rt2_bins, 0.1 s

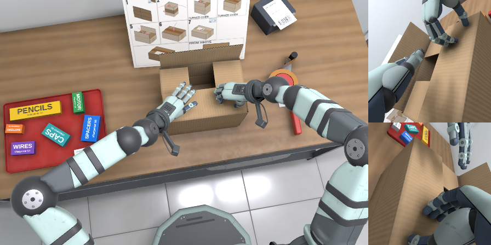R 533 -143 209, 1 1 -100, 50 87 1, 36, tips 13 16 105, 17 62 104, 3 68 104, -10 71 102. L 521 20 233, 12 -11 -99, -72 67 -16, 23, tips 47 -87 63, 22 -119 83, 4 -126 89, -14 -122 82. Base. Camera 231 59 1222, 25 -5 -97, -18 -98 1

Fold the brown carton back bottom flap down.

0 128 128 128 128 128 128 136 127 111 130 128 140 129 128 135 129 128 128 128 138 130 138 128 129 138 181 128 128 128 128 128 128 128 128 128 128 128 128 128 128 128
